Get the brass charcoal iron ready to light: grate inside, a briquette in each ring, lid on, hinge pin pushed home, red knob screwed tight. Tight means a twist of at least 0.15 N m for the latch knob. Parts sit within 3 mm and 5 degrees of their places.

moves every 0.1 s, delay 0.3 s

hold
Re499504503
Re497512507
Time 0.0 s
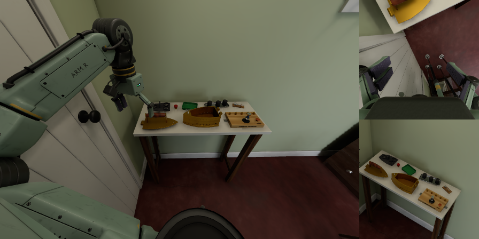C541 R457569346500600500593500464120e424542269

hold
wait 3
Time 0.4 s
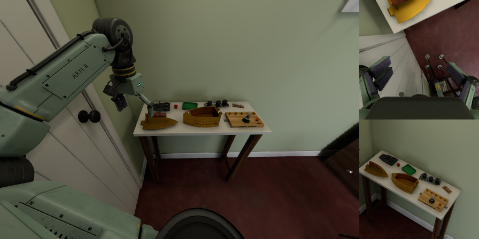C541 R457569346500600500593500464120e424544270

hold
B502499500
B509496500
B520490500
B533485500
B543479501
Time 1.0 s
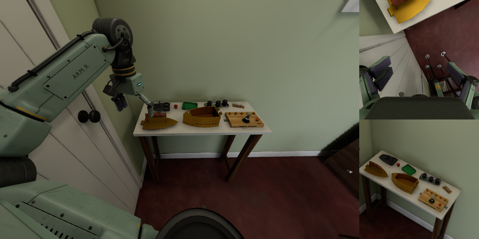C541 R457569346500600500593500464120e424545271

B551476501
B557473501
B560472500
B562470500
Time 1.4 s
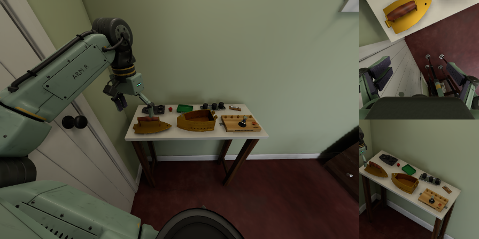C541 R457569346500600500593500464120e422545269

B560471501
B556473501
B551476501
B543480500
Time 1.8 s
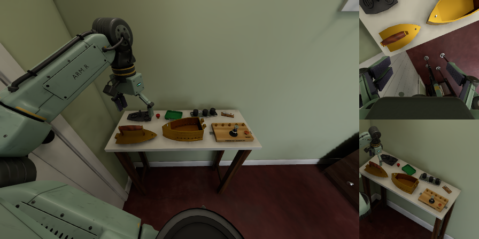C541 R457569346500600500593500464120e421545268

B532485500
B520490500
B509496500
hold
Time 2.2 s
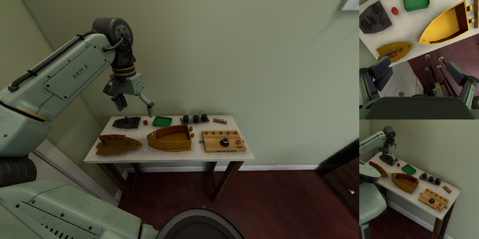C541 R457569346500600500593500464120e422545269

hold
hold
hold
hold
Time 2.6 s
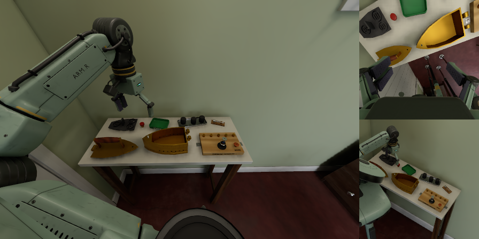C541 R457569346500600500593500464120e424545271

hold
R496502504500499500460e501497499
R492506508500498500460e502494498
R484511516500497500460e503493500
R476517523500495500460e502499506
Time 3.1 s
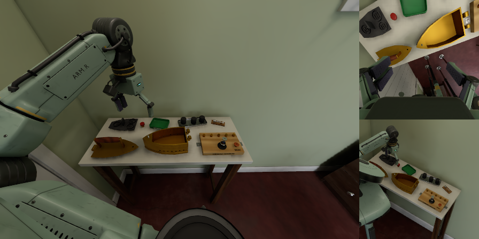C541 R457569346500600500593500464120e424545271

R469521531500492500460e501507513
R465524534500490500460e501511519
R464525535500490500460e502513521
R464525536501490501460e504513524
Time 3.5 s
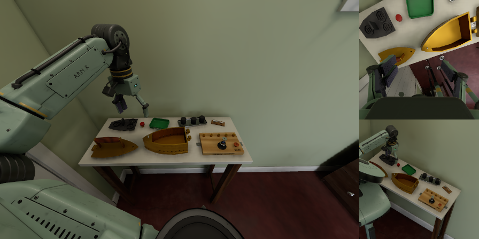C541 R451573352500600500595500468097e425543272

R463526537501489501460e505515525
R464527536501489501467e507513528
R464528536501489501500e509514530
R466528535501490501500e512515531
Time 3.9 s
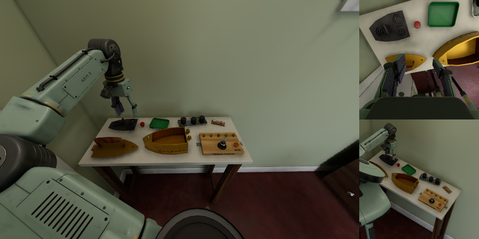C541 R436583366501600499598499481061e426548281

R468530532501491501500e513515532
R472530528501492501500
R481526519501495501500
R491522510
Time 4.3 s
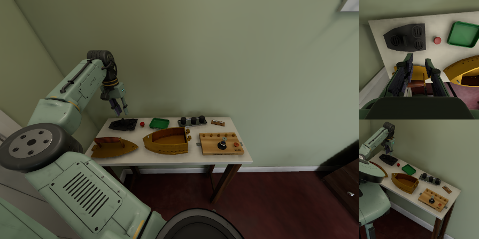C541 R422594380501600499600499496028e429554293

R497515504500499501500
R499508501
hold
R500501500
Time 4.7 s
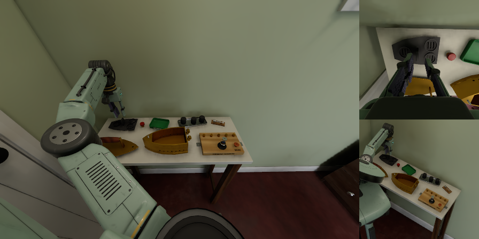C541 R413604388501600500600499504028e433559302

hold
hold
hold
R499504500
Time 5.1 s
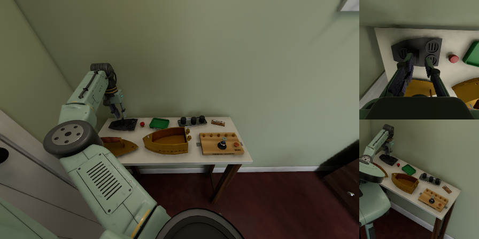C541 R413606389500600500600500504028e433560302

R498510500
R498518500
R498522500
R499522500
R500517500
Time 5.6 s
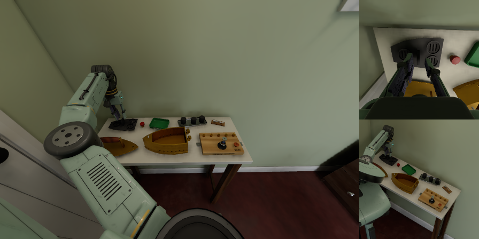C541 R413609389500600500600500504028e433561302

R500511501501500500500
R500505500
R500502500
hold
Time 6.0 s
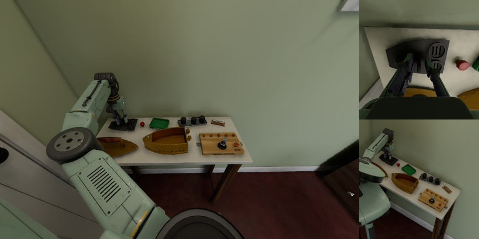C541 R412616389500600500600500504028e432566301

hold
R500500500500500500472
hold
hold
hold
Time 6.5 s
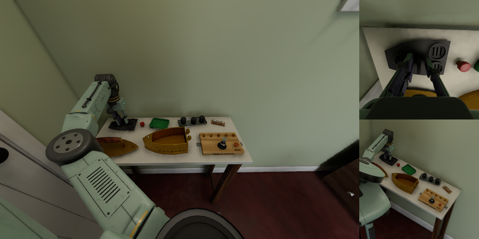C541 R412618389500600500600500504028e431567301

hold
hold
hold
hold
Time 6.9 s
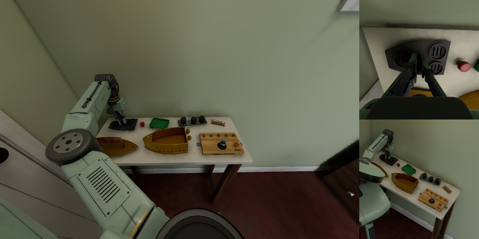C541 R412618389500600500600500504008e431567301

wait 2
R500494500e501494501
R502487499e501491500
R508476496500499500500e500486496
R516467491e497483491
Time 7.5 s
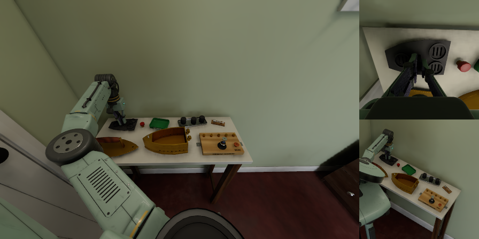C541 R412618389500600500600500504008e431567301

R529465485500499500500e493481483
R539470481e491483478
R545477477499499499500e491486477
R548479476499498499500e493486479
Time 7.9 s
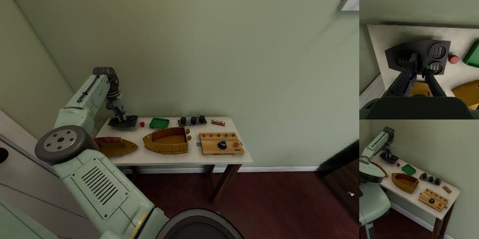C541 R417608386500600501600500505008e431562299

R550483475e494489482
R550485475500499499500e495490484
R550486475500499499500e497490487
R549487475499498499500e499490490
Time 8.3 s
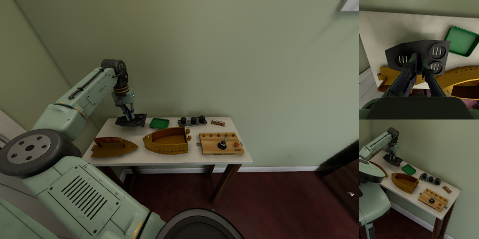C541 R433600379499600501600500507008e427556290

R550488475e501489494
R550489476499499499500e502489496
R551489475500499499500e503489497
R551490475500498499500e505489500
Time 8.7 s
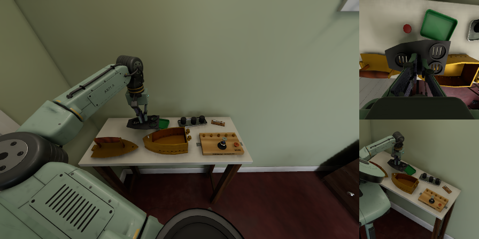C541 R455594367499600501600501510008e426551284

R548494476e505490502
R542499480e505492505
R530506486
R518511492
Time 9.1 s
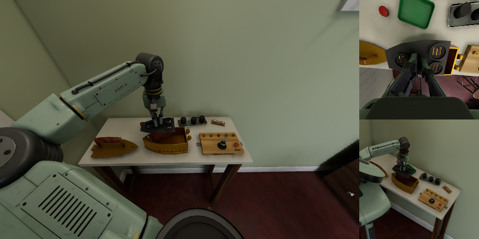C541 R476590357500600501599500512008e427546282

R507510497
R502506499
hold
hold
